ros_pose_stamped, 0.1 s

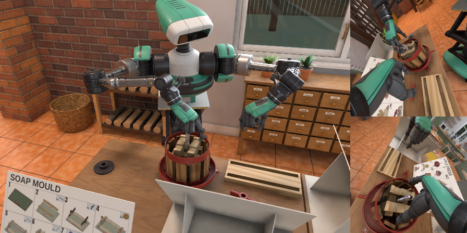R 479 -7 1022, -2 -3 -100, 56 83 -4, 96, tips 15 -12 123, 24 106 124, 7 107 125, -10 40 66, -21 39 60. L 505 232 1052, 1 -1 -100, 0 100 -1, 28, tips 15 -17 124, 15 -76 125, 7 -43 74, -10 -41 66, -22 -39 60. Base. Camera 1321 -72 1598, -86 2 -51, 3 100 -2
right_pose: {position: {x: 0.4787, y: -0.0066, z: 1.0220}, orientation: {x: -0.295, y: -0.955, z: 0.018, w: 0.005}}
right_gripper: {position: 0.0960}
right_thumb: {thumb_x: 0.0151, thumb_y: -0.0125, thumb_z: 0.1227}
right_index: {index_x: 0.0239, index_y: 0.1060, index_z: 0.1242}
right_middle: {middle_x: 0.0065, middle_y: 0.1068, middle_z: 0.1250}
right_ring: {ring_x: -0.0098, ring_y: 0.0398, ring_z: 0.0659}
right_little: {little_x: -0.0212, little_y: 0.0390, little_z: 0.0597}
left_pose: {position: {x: 0.5049, y: 0.2316, z: 1.0516}, orientation: {x: 0.000, y: 1.000, z: -0.003, w: 0.004}}
left_gripper: {position: 0.0280}
left_thumb: {thumb_x: 0.0154, thumb_y: -0.0168, thumb_z: 0.1240}
left_index: {index_x: 0.0151, index_y: -0.0763, index_z: 0.1252}
left_middle: {middle_x: 0.0066, middle_y: -0.0432, middle_z: 0.0738}
left_ring: {ring_x: -0.0098, ring_y: -0.0406, ring_z: 0.0659}
left_little: {little_x: -0.0216, little_y: -0.0390, little_z: 0.0596}
base: {forward: 0.0000, left: 0.0000, turn_left: 0.000}

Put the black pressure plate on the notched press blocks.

right_pose: {position: {x: 0.4860, y: -0.0155, z: 1.0226}, orientation: {x: -0.295, y: -0.955, z: 0.018, w: 0.005}}
right_thumb: {thumb_x: 0.0151, thumb_y: -0.0075, thumb_z: 0.1236}
right_index: {index_x: 0.0239, index_y: 0.1050, index_z: 0.1242}
right_middle: {middle_x: 0.0065, middle_y: 0.1048, middle_z: 0.1250}
right_ring: {ring_x: -0.0098, ring_y: 0.0399, ring_z: 0.0657}
right_little: {little_x: -0.0209, little_y: 0.0390, little_z: 0.0597}
left_gripper: {position: 0.0287}
left_thumb: {thumb_x: 0.0152, thumb_y: -0.0167, thumb_z: 0.1240}
left_index: {index_x: 0.0152, index_y: -0.0759, index_z: 0.1252}
left_middle: {middle_x: 0.0066, middle_y: -0.0437, middle_z: 0.0736}
left_ring: {ring_x: -0.0099, ring_y: -0.0407, ring_z: 0.0658}
left_little: {little_x: -0.0214, little_y: -0.0390, little_z: 0.0597}
base: {forward: 0.0000, left: 0.0001, turn_left: 0.000}
